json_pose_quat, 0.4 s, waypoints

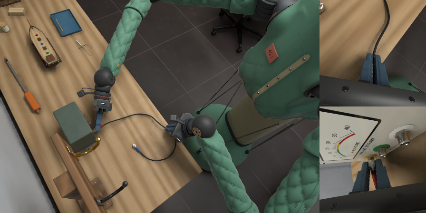R 840 -2 38, 33 84 -44, 19 -51 -84, 14. L 546 65 37, 39 -36 -85, -68 -73 0, 4. Camera 764 326 897, -22 -39 -90, -96 26 12
{"right": {"position": [0.840, -0.002, 0.038], "rotation": [0.494, -0.848, 0.001, -0.193], "gripper": 0.014}, "left": {"position": [0.546, 0.065, 0.037], "rotation": [0.099, 0.896, -0.351, 0.255], "gripper": 0.004}}

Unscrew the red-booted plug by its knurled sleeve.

{"right": {"position": [0.840, -0.002, 0.039], "rotation": [0.435, -0.873, -0.027, -0.217], "gripper": 0.000}, "left": {"position": [0.545, 0.065, 0.038], "rotation": [0.100, 0.895, -0.351, 0.256], "gripper": 0.000}}
